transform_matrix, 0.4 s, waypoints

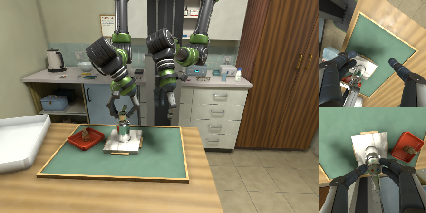R 520 -148 1026, -6 -9 -99, 0 -100 9, 27, tips 0 -20 144, 12 23 147, -12 25 146. L 518 7 1053, -9 -4 -99, 90 42 -10, 75, tips 0 46 146, 12 -45 147, -12 -46 147. Base. Camera 1117 4 1343, -90 -2 -43, -3 100 2
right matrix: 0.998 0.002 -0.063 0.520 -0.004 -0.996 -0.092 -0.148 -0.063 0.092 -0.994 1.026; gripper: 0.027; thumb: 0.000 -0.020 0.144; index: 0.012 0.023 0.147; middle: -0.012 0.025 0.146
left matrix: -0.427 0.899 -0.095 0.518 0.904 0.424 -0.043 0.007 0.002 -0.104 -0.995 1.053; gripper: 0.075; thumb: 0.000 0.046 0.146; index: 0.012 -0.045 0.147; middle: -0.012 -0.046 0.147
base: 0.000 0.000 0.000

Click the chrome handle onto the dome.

right matrix: 0.998 0.003 -0.065 0.520 -0.003 -0.996 -0.093 -0.149 -0.065 0.093 -0.994 1.008; gripper: 0.012; thumb: 0.000 0.009 0.130; index: 0.012 -0.003 0.136; middle: -0.012 -0.003 0.134
left matrix: -0.427 0.899 -0.095 0.517 0.904 0.425 -0.042 0.007 0.002 -0.104 -0.995 1.054; thumb: 0.000 0.047 0.146; middle: -0.012 -0.045 0.147
